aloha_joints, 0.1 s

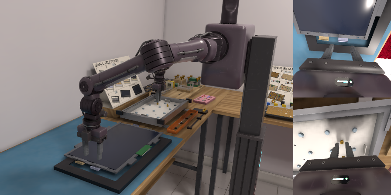R joints 81 46 -107 72 -66 1 117, 537 -327 34, 0 0 -100, 0 -100 0, 20. L joints 94 78 -122 81 -62 5 5, 412 531 57, 0 0 -100, -100 0 0, 56. Torso joints 807. Base. Camera -223 1308 604, 44 -85 -29, -88 -47 3
[1.645, 1.355, -2.132, 1.421, -1.082, 0.088, 0.087, 0.51, 1.409, 0.796, -1.861, 1.251, -1.147, 0.012, 2.042, 0.19, 0.807, 0.000, 0.000, 0.000]

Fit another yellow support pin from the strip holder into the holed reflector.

[1.652, 1.361, -2.130, 1.428, -1.090, 0.085, 0.086, 0.51, 1.482, 0.894, -1.875, 1.405, -1.191, 0.001, 2.087, 0.19, 0.804, 0.000, 0.000, 0.000]
